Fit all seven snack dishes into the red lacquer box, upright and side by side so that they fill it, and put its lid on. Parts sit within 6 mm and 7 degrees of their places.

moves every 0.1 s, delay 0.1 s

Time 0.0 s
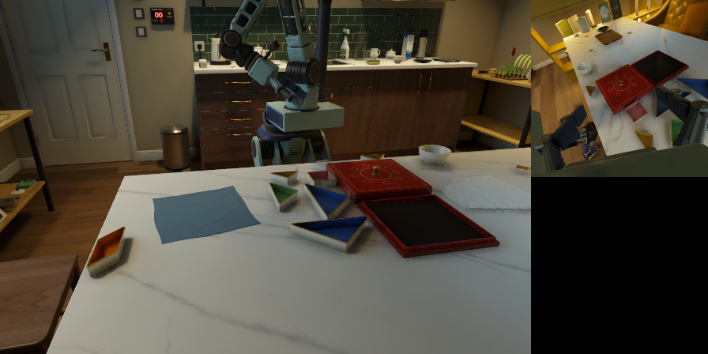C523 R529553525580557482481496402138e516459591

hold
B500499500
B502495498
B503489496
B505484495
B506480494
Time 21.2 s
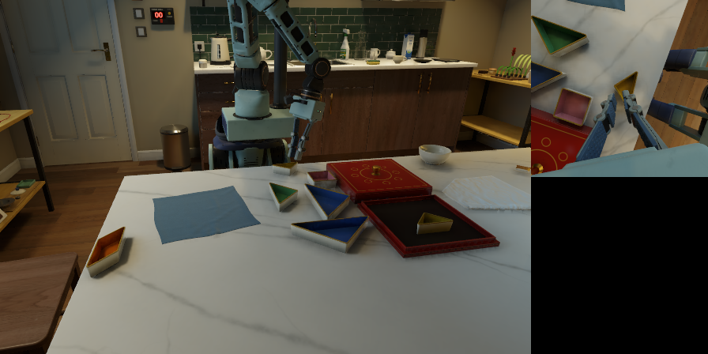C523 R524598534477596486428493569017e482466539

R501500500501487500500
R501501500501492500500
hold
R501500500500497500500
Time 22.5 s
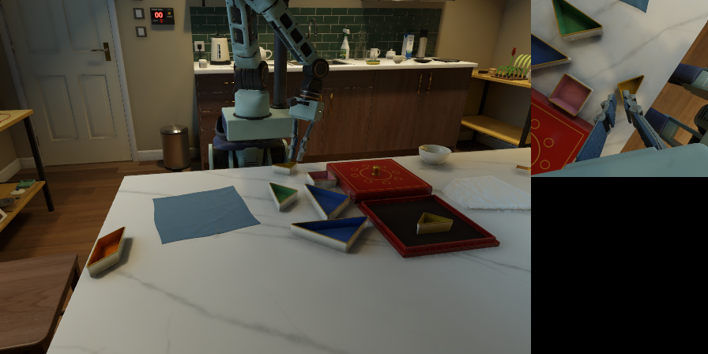C523 R525599533479596483415491552017e481467537

hold
hold
R500499500499501500500
R500499501499503500500
R500500502499504500500
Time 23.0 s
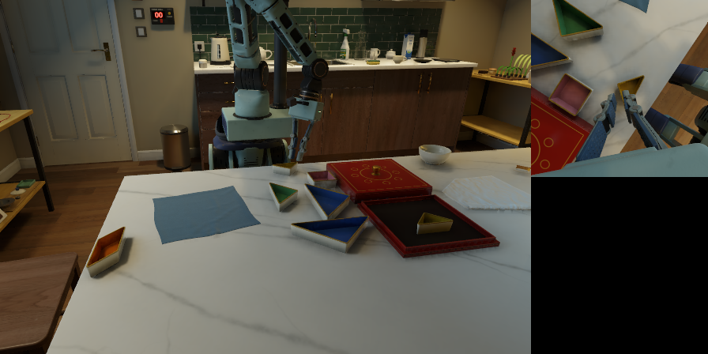C523 R525599533480596482415492552017e481467538

R500500502499504501500
R500499503497508501500
R500498505495512501500
R499498507493515501500
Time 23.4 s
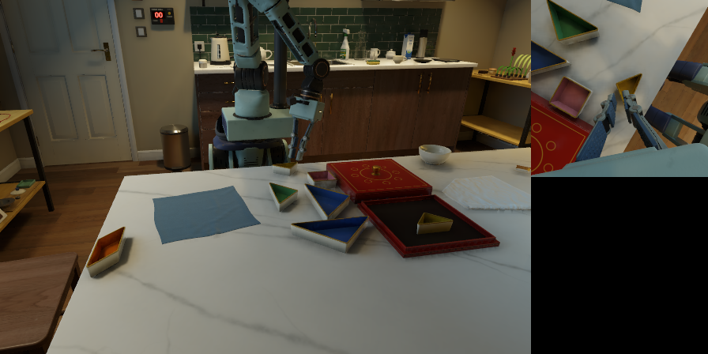C523 R525599534477596481420493559017e484466538

R499498508493516502500e519498504
R499498508493516502500
R499498507493516503500e523497507
R498499508494515503500e528493516
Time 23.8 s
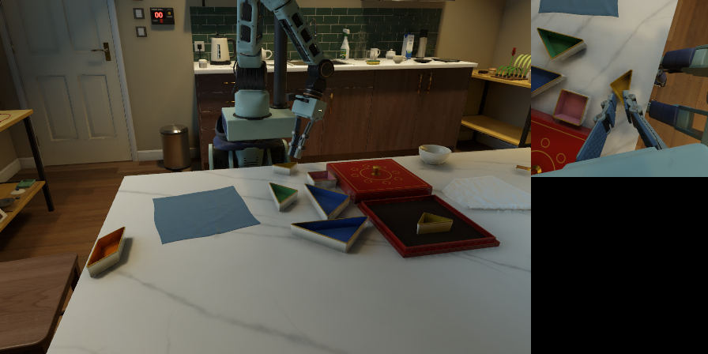C523 R525598537470593477436499577017e492465541

R498500507495514504500e533489530
R499500506496513503500e534489538
R500500506496512503500e532491539
R499500505496511503500e528495533
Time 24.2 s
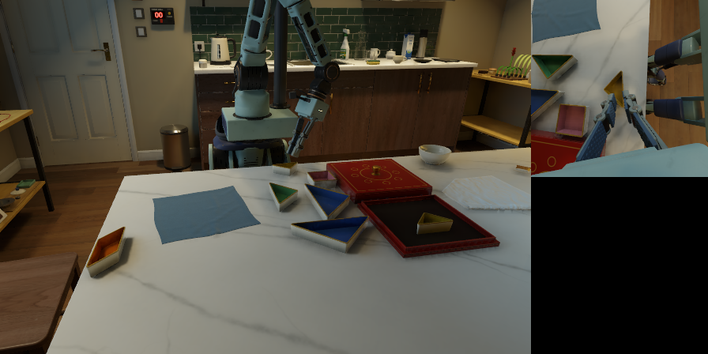C523 R524598540461589477454503589017e505461552

R498501503496510503500e524498527
R498501502497508502500e519500520
R499501501498505502500e514501513
R499501500498504501500
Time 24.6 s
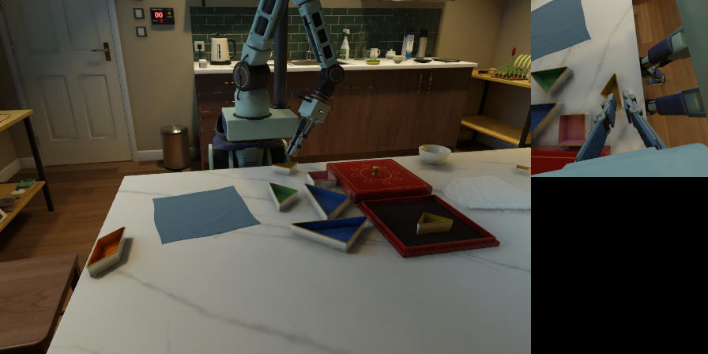C523 R523598542454586479467506594017e516460564

Re505501504
hold
hold
hold
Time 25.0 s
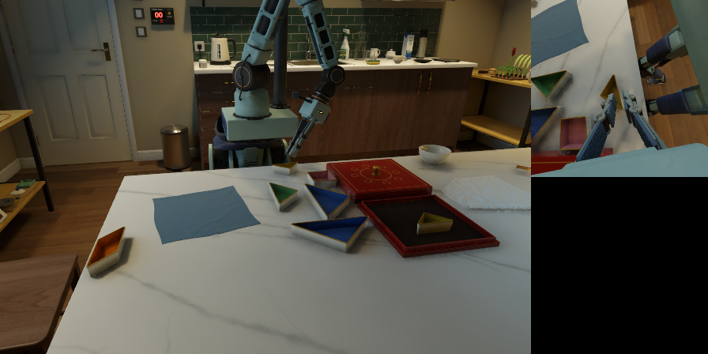C523 R523598542453586479471507595017e518460566

hold
hold
hold
R500500501
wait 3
R497507497500500501500e508504500
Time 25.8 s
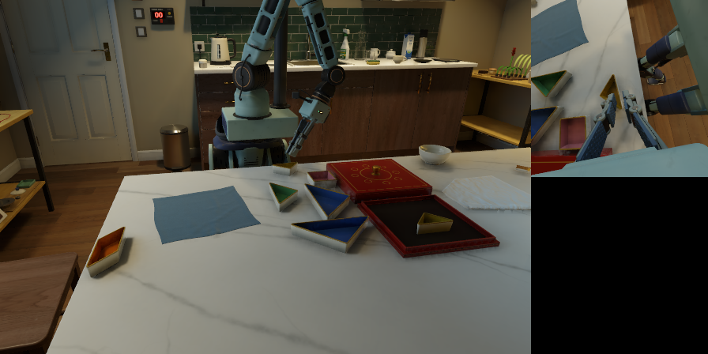C523 R523598542453586479471507595017e518460566

R494513494e516507500
R492517493e519508502
R491517494e519508503
R493514496e515507503
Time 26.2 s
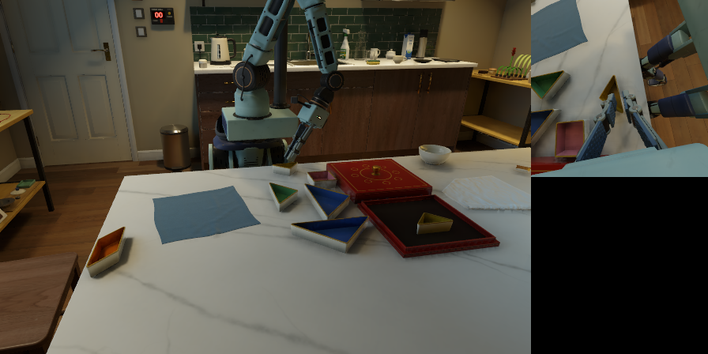C523 R521603540452585479471507595017e524462566

R495509497e510504502
hold
R499501500
hold
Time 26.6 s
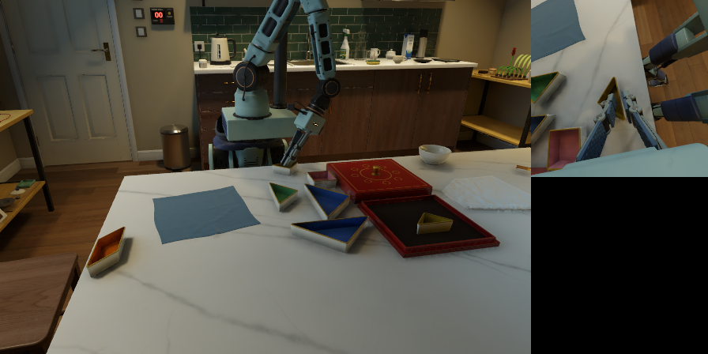C523 R518607539452585479471507595017e529464567

R500500500499500500483
hold
R500500500500500500500
hold
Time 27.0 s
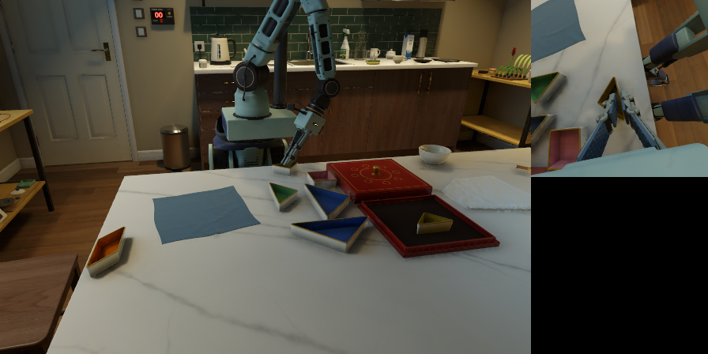C523 R518608539452585478471508595005e529464567

hold
hold
R500491500
R500482500
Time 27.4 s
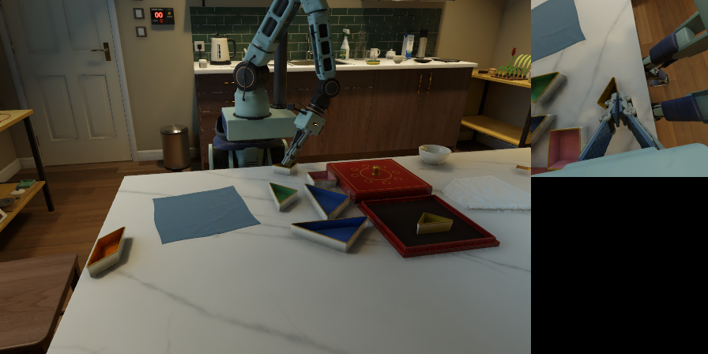C523 R519608539452585479471507595001e529464567

R500474500
R502470497500499500500
R508469488500493500500
R514473479500486501500
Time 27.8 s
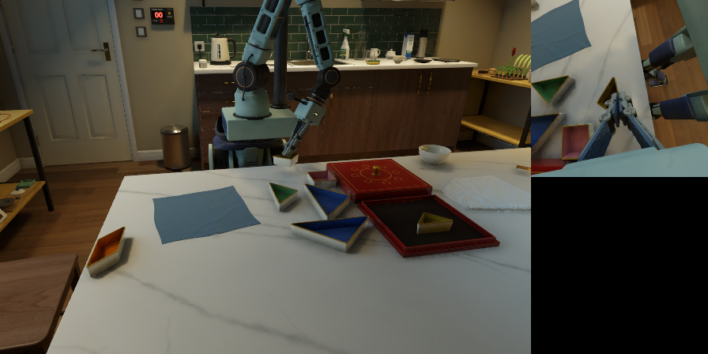C523 R519597539453586478470507595001e518459571

R519484470500483501500
R522493464500482500500
R524498462499481500500
R524500462499481500500
